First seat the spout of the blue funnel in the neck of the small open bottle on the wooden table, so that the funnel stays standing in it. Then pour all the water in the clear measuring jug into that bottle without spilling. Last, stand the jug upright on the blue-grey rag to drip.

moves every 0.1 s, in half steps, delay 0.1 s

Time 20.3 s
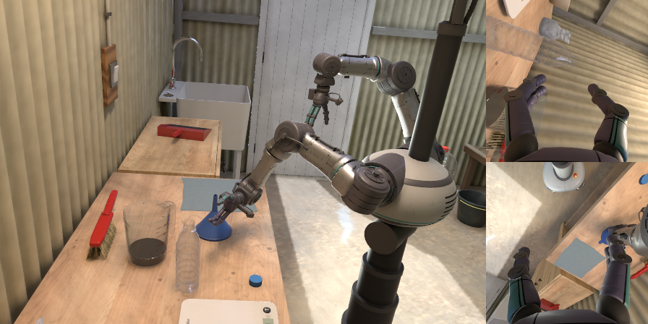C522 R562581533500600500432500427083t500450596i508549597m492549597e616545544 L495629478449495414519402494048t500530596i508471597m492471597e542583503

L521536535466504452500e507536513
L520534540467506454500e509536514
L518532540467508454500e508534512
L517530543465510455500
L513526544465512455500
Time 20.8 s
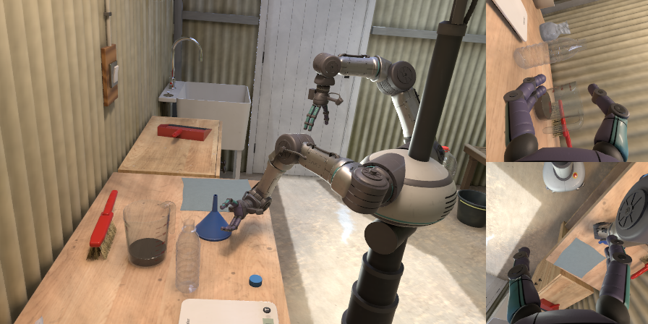C522 R562581533500600500432500427083t500450596i508549597m492549597e616545544 L500639488441493420476406526048t500530596i508471597m492471597e544592506

L512522547464514458500
L511520545464516458500
L510518547465518459500
L508518548463520460500e505516502
L507514549461522463500e500514500
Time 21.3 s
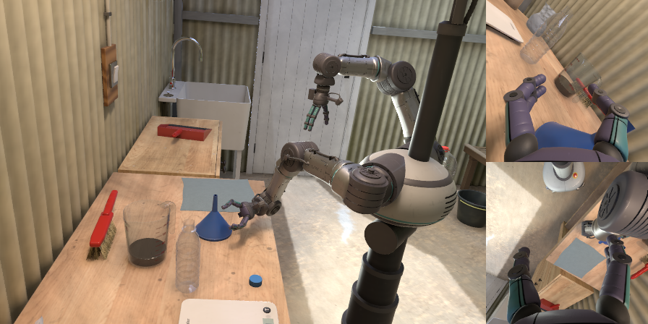C522 R562581533500600500432500427083t500450596i508549597m492549597e616545544 L503645501427493432451435559048t500530596i508471597m492471597e549598509

L505512549460524465500e507508502
L505510551461526467500e508510506
L505510549460526470500e507504502
L503510545460526472500e500506500
L503508544464524475500e500504500
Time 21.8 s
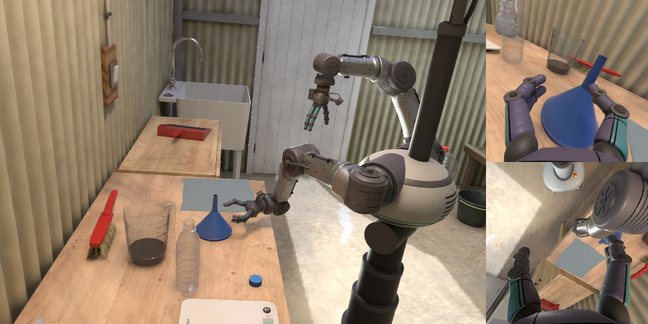C522 R562581533500600500432500427083t500450596i508549597m492549597e616545544 L504648515412497452454478586048t500530596i508471597m492471597e550601509

L501504534473518482500e500502500
L501502521483512489500e497500499
L501502510492506494500e497502499
Le497502499
hold
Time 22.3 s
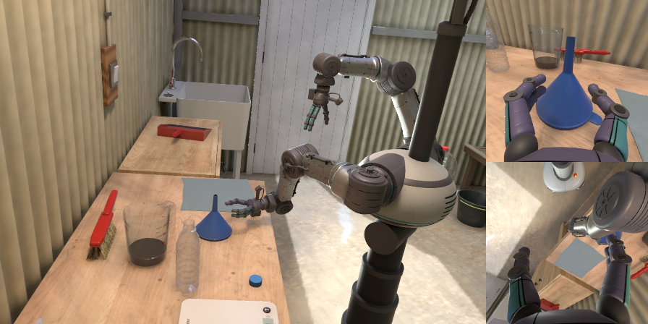C522 R562581533500600500432500427083t500450596i508549597m492549597e616546544 L504649522407500464464500593048t500530596i508471597m492471597e549602509

hold
L492498494t500498500i500502500m500501500
L482498491i500501500
L470498487t500493499i500505499m500505499
L462500484t500498500i500502500m500502500
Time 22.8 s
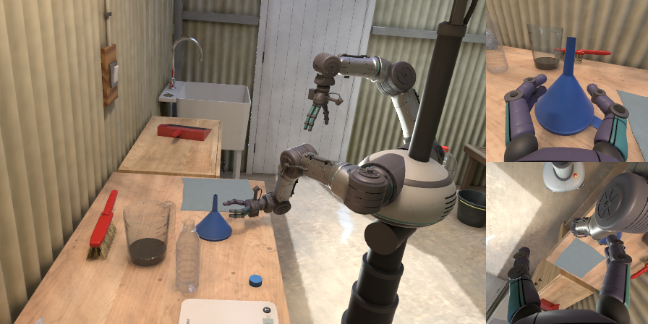C522 R562581533500600500432500427083t500450596i508549597m492549597e616546544 L502649521407500464464500593046t500529596i508472597m492471597e548601509

L462500484t500496500i500504500m500503500
L468500486t500499500i500501500
L478498491t500495500i500505500m500505500
L488500496t500495500i500505500m500505500
L495500498t500495500i500505500m500505500
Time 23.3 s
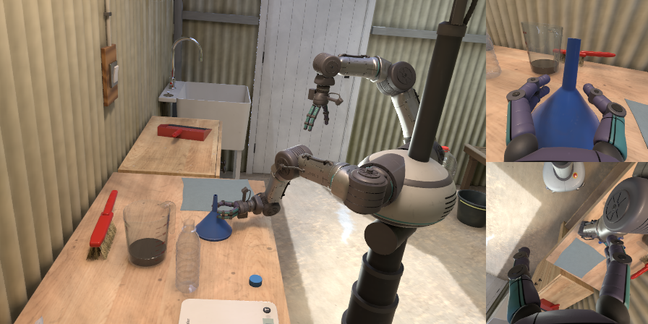C522 R562581533500600500432500427083t500450596i508549597m492549597e616546544 L493649517407500464464500593036t500523596i508477597m492476597e545602506

Lt500495500i500505500m500505500
Lt500495500i500505500m500505500
L500498500t500495500i500505500m500505500
Lt500495500i500505500m500505500
Lt500495500i500505500m500505500
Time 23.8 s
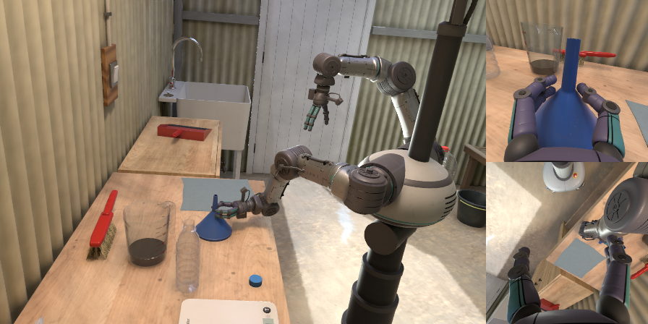C522 R562581533500600500432500427083t500450596i508549597m492549597e616546544 L493649517407500464464500593022t500516596i508484597m492483597e544602506

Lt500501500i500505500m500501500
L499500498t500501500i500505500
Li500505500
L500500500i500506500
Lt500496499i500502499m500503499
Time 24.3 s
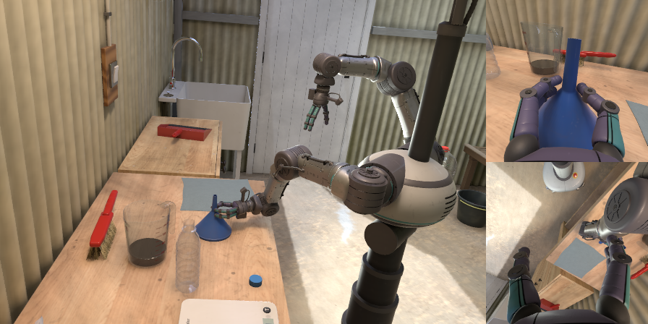C522 R562581533500600500432500427083t500450596i508549597m492549597e616546544 L493649517407500464464500593019t500517596i508489597m492484597e544602506

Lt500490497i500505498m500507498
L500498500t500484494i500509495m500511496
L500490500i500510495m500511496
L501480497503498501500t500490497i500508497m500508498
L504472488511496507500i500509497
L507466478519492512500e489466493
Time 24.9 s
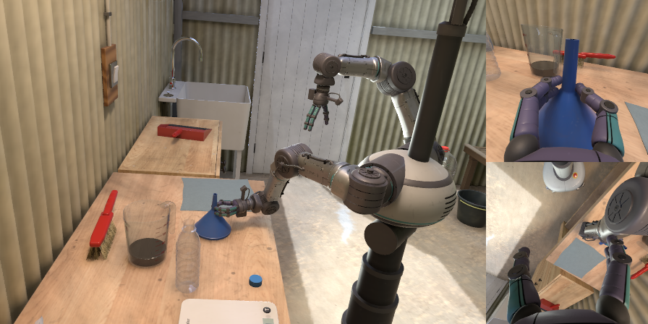C522 R562581533500600500432500427083t500450596i508549597m492549597e616546544 L493647517407500463463499593015t500514596i508490597m492486596e544600506

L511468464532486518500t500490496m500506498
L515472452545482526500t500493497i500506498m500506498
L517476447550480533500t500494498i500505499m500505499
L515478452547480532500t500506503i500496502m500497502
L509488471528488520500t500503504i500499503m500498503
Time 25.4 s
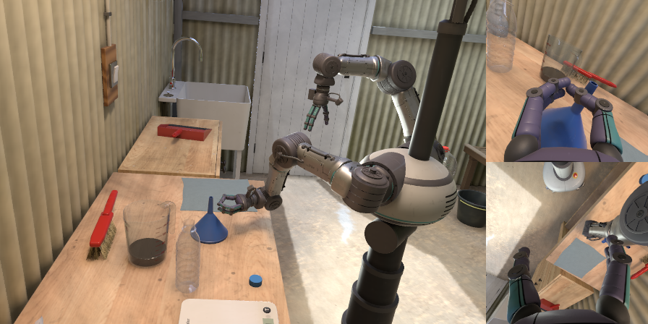C522 R562581533500600500432500427083t500450596i508549597m492549597e616545544 L496640507413496451456462581000t500504592i508499594m492494594e541592504

Lt500501503i500500502m500500502
Li500502501m500503501
L502500499t500502500i500495500m500499500
L508508497496502499500t500507500i500491500m500494500
L513516495490504497500t500510500i500487500m500490500
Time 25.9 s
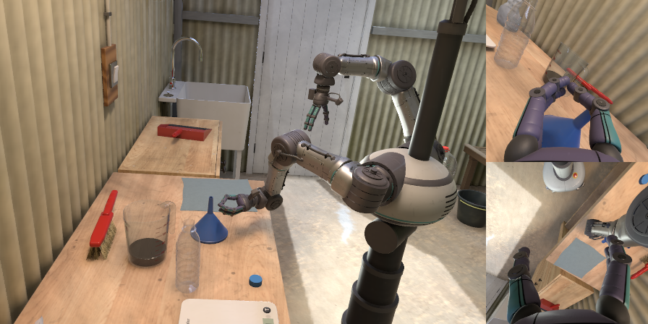C522 R562581533500600500432500427083t500450596i508549597m492549597e616545544 L497638503416495446456449574000t500506596i508497597m492494597e541590503

L521530499482508491500t500512500i500487500m500488500
L528538507474510486500t500512500i500487500m500488500
L522534526468510482500t500512500i500487500m500488500
L510524547464510477500t500512500i500487500m500488500
L499512558465508474500i500491500
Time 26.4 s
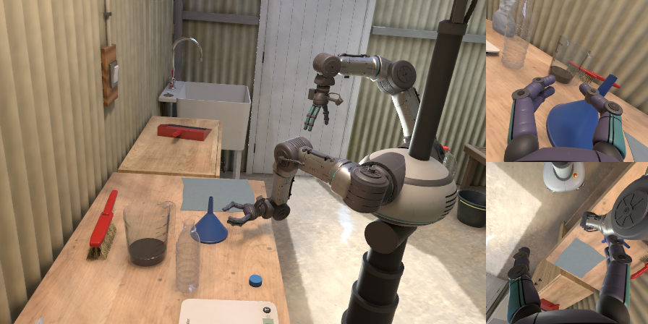C522 R562581533500600500432500427083t500450596i508549597m492549597e616545544 L502646505412494453457468585031t500522596i508480597m492479597e544596506

L493502558468506475500
L492498543476506481500
L493498528485504488500
L496498514492502494500
hold
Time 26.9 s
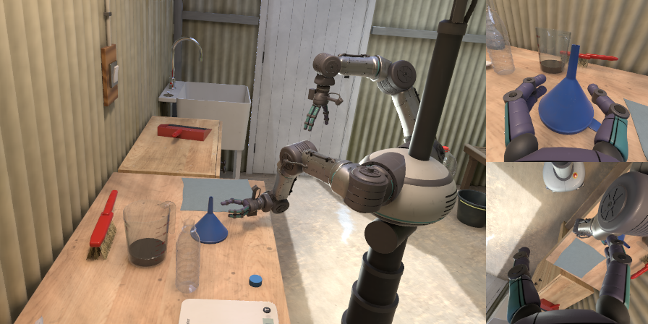C522 R562581533500600500432500427083t500450596i508549597m492549597e616545544 L501647518409500459459498591048t500530596i508471597m492471597e548599508

hold
hold
L490500497t500497500i500503500m500503500
L480500492t500495500i500504500m500504500e483502489
L470500487t500499500i500501500m500501500
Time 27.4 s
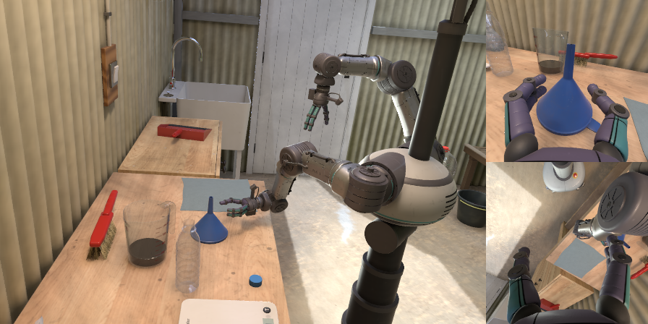C522 R562581533500600500432500427083t500450596i508549597m492549597e616545544 L499647518409500459459500591044t500528596i508473597m492473597e547600508

L463500485t500497500i500502500m500502500
L463498485t500501500i500501500m500501500
L468498486t500498500i500502500m500502500
L477500489t500495500i500505500m500505500
L487500494i500505500m500505500
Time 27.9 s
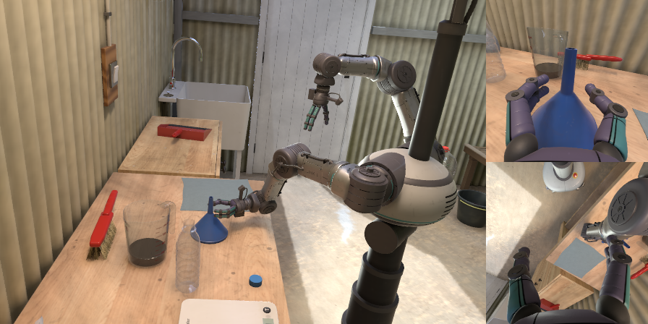C522 R562581533500600500432500427083t500450596i508549597m492549597e616545544 L491647514409500459459500591041t500526596i508475597m492475597e543600505

L495500498t500495500i500505500m500505500
Lt500495500i500505500m500505500
Lt500495500i500505500m500505500
L500498500t500495500i500505500m500505500
Lt500495500i500505500m500505500
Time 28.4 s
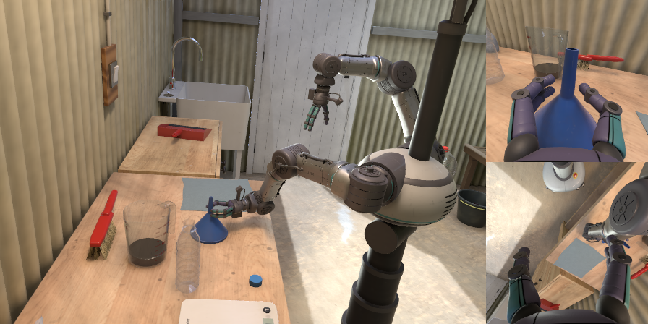C522 R562581533500600500432500427083t500450596i508549597m492549597e616545544 L489647514409500459459500591026t500519596i508482597m492482597e542600505

Lt500495500i500505500m500505500
L499500498t500495500i500505500m500505500
Lt500495500i500505500m500505500
Lt500499500i500505500m500505500
Lt500497499i500502499m500503499
Lt500491496i500506497m500506497
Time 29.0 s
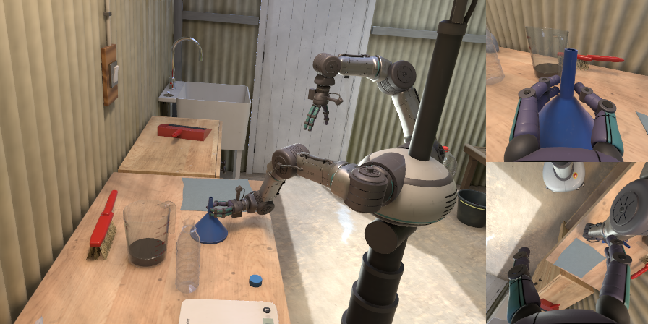C522 R562581533500600500432500427083t500450596i508549597m492549597e616545544 L489647514409500459459500591015t500514597i508488597m492487597e542600505

Lt500485493i500509496m500509496
L500498500t500485493i500510496m500510496
L500492500
L500484500m500510496
L500474500
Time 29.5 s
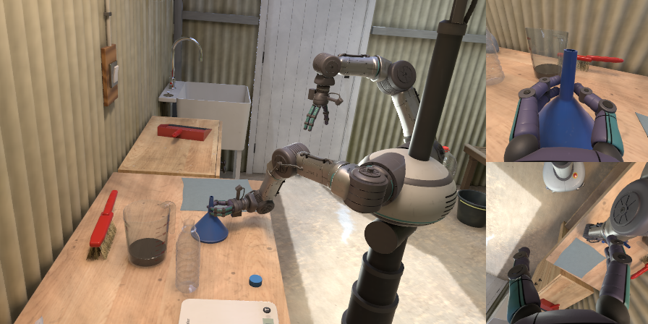C522 R562581533500600500432500427083t500450596i508549597m492549597e616545544 L489646514409500459459500591013t500512595i508488596m492488597e542600505

L500466500t500487495
L502468499
L502478499
L500488500
hold
